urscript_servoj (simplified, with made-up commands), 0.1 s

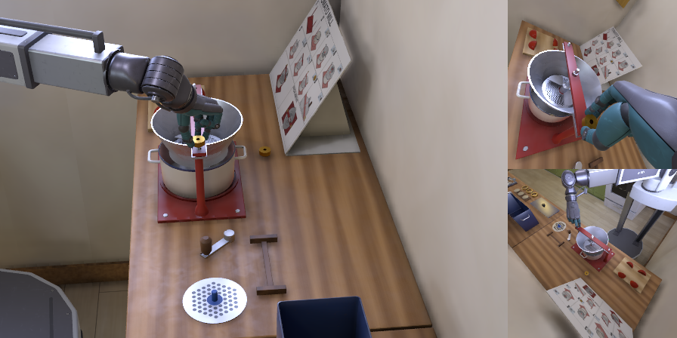R joints 34 91 148 37 -84 -78, 643 -257 209, 0 1 -100, 73 68 1, 20, tips 15 27 122, 23 61 123, 6 65 123, -8 28 64, -17 31 56. Torso joints 693. Base. Camera 461 -1678 1142, 17 80 -58, 98 -21 0
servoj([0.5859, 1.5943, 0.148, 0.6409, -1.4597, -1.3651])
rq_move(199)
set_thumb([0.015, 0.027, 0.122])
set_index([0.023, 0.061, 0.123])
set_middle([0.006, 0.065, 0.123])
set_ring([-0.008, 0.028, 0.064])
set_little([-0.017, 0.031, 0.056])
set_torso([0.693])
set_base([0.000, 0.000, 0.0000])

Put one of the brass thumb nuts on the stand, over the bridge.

servoj([0.5841, 1.5870, 0.147, 0.6383, -1.4500, -1.3700])
rq_move(239)
set_thumb([0.016, 0.041, 0.118])
set_index([0.022, 0.056, 0.122])
set_middle([0.006, 0.058, 0.120])
set_ring([-0.008, 0.028, 0.063])
set_little([-0.016, 0.031, 0.058])
